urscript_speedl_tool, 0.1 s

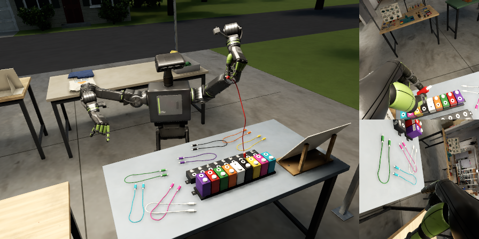R -454 693 1075, -22 87 -43, 89 0 -46, 72, tips 15 -12 123, 15 106 124, 6 43 74, -10 40 66, -21 39 60. L 215 373 1059, -32 93 -19, -49 1 87, 0, tips 15 -37 124, 16 -58 125, 7 -45 63, -10 -42 56, -22 -42 51. Base. Camera 935, -2 49 87, 100 4 0

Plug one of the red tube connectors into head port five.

speedl(in_tool([0.000, 0.000, 0.000, 0.00, 0.00, 0.00]), a=5) # right
rq_move(65) # right
set_thumb([0.000, 0.000, 0.000]) # right
set_index([0.000, 0.000, 0.000]) # right
set_middle([0.000, 0.000, 0.000]) # right
set_ring([0.000, 0.000, 0.000]) # right
set_little([0.000, 0.000, 0.000]) # right
speedl(in_tool([0.000, 0.008, -0.001, 0.00, 0.00, 0.00]), a=5) # left
rq_move(255) # left
set_thumb([0.000, 0.000, 0.000]) # left
set_index([0.000, 0.000, 0.000]) # left
set_middle([0.000, 0.000, 0.000]) # left
set_ring([0.000, 0.000, 0.000]) # left
set_little([0.000, 0.000, 0.000]) # left
set_base([0.000, 0.000, 0.00])
